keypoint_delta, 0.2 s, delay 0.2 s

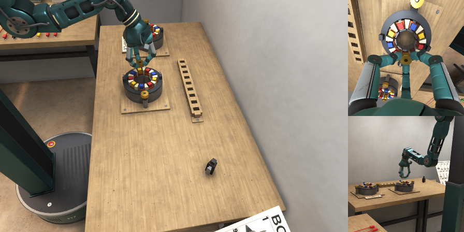R -103 527 673, 0 100 0, -99 0 12, 22, tips 0 -19 151, 17 10 152, -17 10 152. Base. Camera 665, 4 78 62, 100 -5 0

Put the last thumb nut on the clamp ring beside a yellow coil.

R496500537486499505515499495t500514493i482490490m519489489 B500500500
